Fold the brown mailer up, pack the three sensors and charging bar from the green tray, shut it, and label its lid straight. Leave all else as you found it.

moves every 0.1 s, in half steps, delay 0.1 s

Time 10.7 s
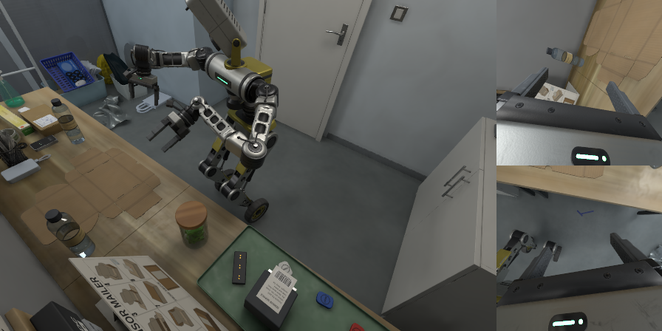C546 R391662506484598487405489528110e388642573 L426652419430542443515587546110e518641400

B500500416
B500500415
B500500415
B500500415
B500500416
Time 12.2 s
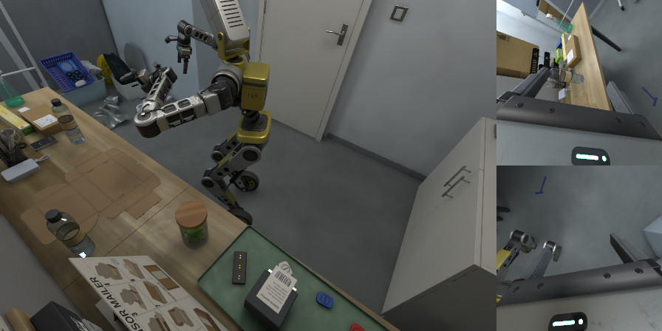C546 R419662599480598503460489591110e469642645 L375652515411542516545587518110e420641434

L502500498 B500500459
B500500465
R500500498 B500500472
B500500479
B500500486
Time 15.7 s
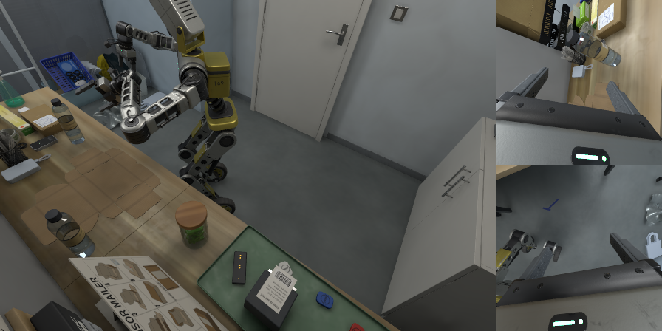C546 R346662571480598494424489564110e377642638 L343652477413542476533587536110e411641425

B500500583
B500500582
B500500580
B500500577
B500500573
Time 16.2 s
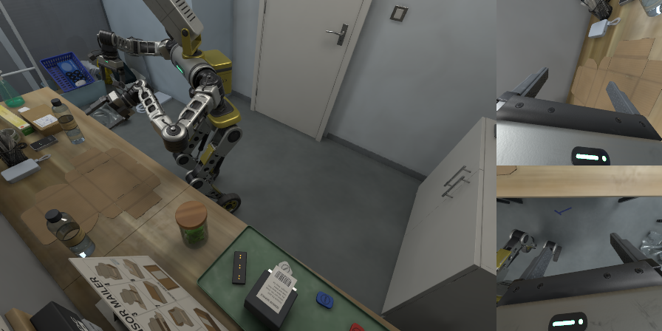C546 R342662535483598489408489538110e350642608 L367652445424542451520587544110e449641416

B500500569
B500500564
B500500559
B500500552
B500500545
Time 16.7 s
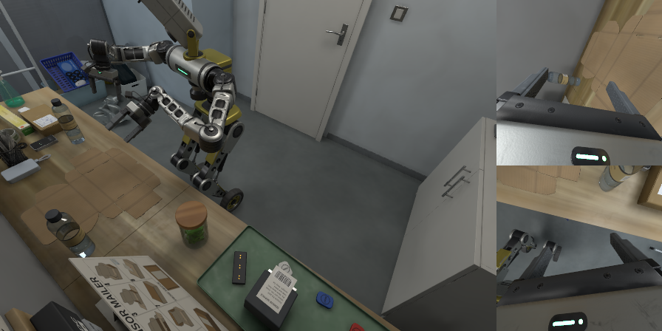C546 R346662507486598485402489515110e336642579 L392652426438542434509587548110e480641418

B500500538
L498500500 B500500531
B500500523
R498500502 B500500515
L498500502500502500500 B500500507
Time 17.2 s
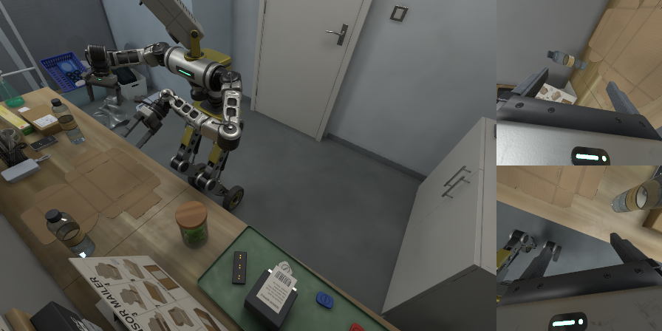C546 R350662494488598483401488503110e332642562 L406652419447542427503587548110e496641422

hold
L500500500500500500500
hold
hold
R480510467500488506486e497486488 L492518466508502492484
R463522434501474512473e497474472 L487536433513506483469
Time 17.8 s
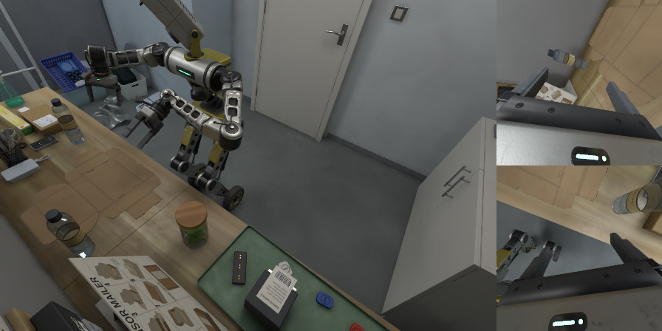C546 R350662493488598483401488501107e332642561 L407652418447543427504587549110e497641422

R454526418499470514500e500482460 L486544417515508479500
R454526420499470514486 L486544419515508479484
R452526420499470514500 L484548425517508479500
R454528420499470514486 L485556429517508479484
R454532422499470514500 L485564435515508479500
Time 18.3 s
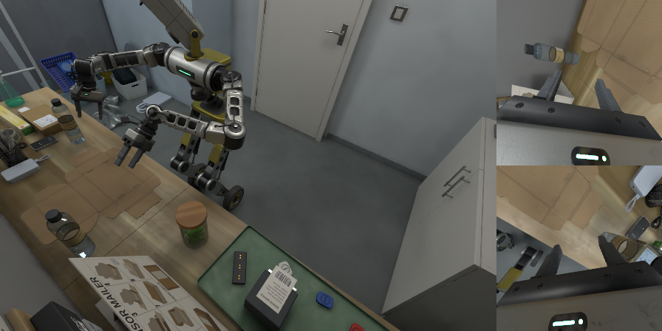C546 R338669472482596479406476474056e332640551 L403665397453563438523576560050e500641422

R454538424499470514486 L485570443515508479484
R457544426499470514500 L486576451517506479500
R459550428499468514486 L488580457517506479485
R461556434499468516500 L488584461515508479500
R463562438497470516487 L488586465515508479484
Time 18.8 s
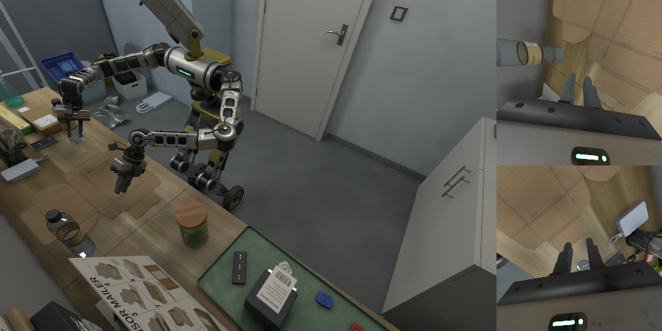C546 R326680452477593473421466449027e335643539 L399684383463580452541560568016e491643423

R465568442497470514500 L488586467515506479500
R465572444499470514486 L489578470515506481500
R465572446499470514500 L493550482510504490500
R470568451499472514500
R483542471498482510500
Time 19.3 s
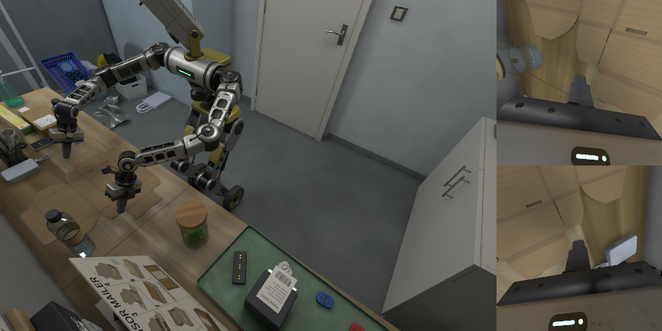C546 R317699437474590465442457431000e341649529 L396703376473589464552545572000e476648426

R493514488
hold
R500502500
hold
hold
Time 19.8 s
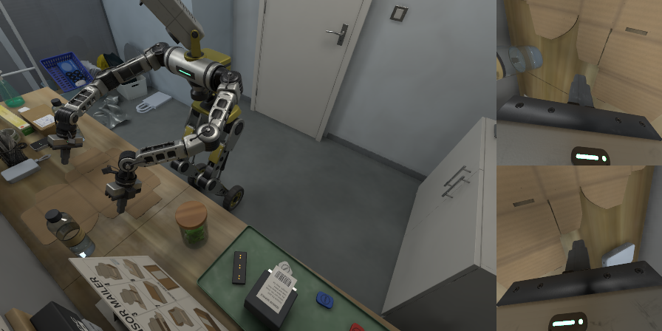C546 R315703435473589463447454428000e343651526 L396702376473589463552546572000e477648426

R500522500 L498524498
R500544502 L498544498
R502546502 L500546502500502500500
R504530506e500506504 L502532506
R509516512 L509516512
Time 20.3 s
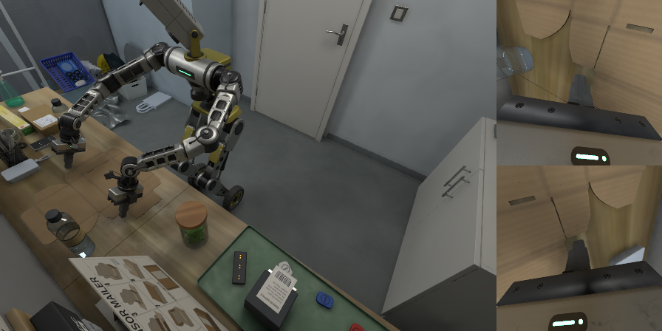C546 R316710435473589463447455428000e344654525 L396710376473589463553546572000e475651427

R513506519 L515506519e526498493
R525504531 L527504531
R536504538 L538504538
R542506542 L542506542
R542506544 L542506542
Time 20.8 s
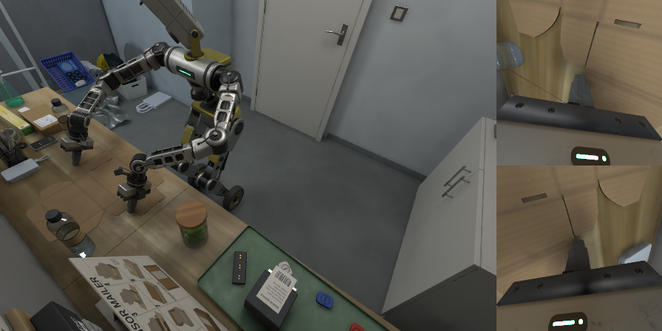C546 R322711442472588462448453429000e341655533 L402711383472589463552546571000e484651426

R544508546 L542506544
R544510544 L544506544
R542510544 L542506544
R542510544 L542504542
R544510546 L542504544
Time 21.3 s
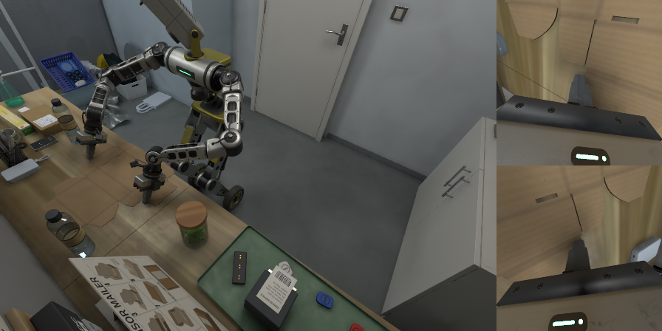C546 R332710453472588462448453429000e338656544 L413711394472589463552546571000e498652425

R544510546 L542504542e540492502
R544510546 L542504542
R542510542 L540504540
R532510533 L529504531502498498500
R519510521 L519506519
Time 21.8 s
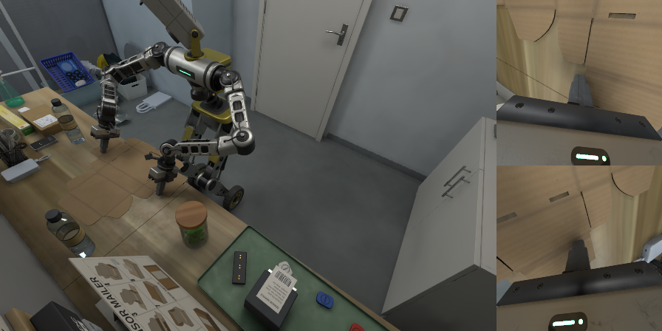C546 R343710464472588462448453429000e336657552 L424711405472589463552546572000e510651426

R511510512 L506504508
L502504504
hold
hold
R502496500 L500490498
R494484490502496498500 L496480494
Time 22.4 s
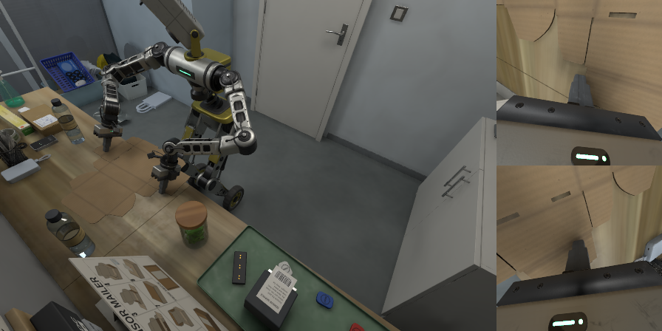C546 R344710465472588462448453429000e336657554 L426711406473589463552546572000e512651427

R466484452500486498500 L487480487500488500500
R444496421500478500500e502484452 L483496487500478500500
R459512442500484500500 L488512491500484500500
R487518485500494500500 L498520502500494500500
R507514512 L509516512
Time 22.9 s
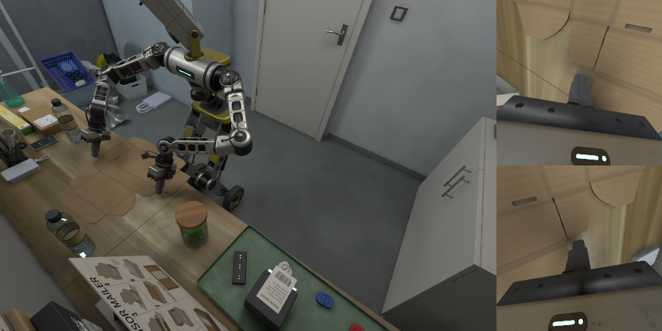C546 R337709454478589461456455423000e336654546 L423709404477589461545545577000e507651426

R511506522500502500500 L509506518500502500500
R520502543500510500500 L505504518500510500500
R529502563500516500500 L497504514500518500500
R525504557500516500500 L494504510500516500500
R516508535502510500500 L494504506502510500500
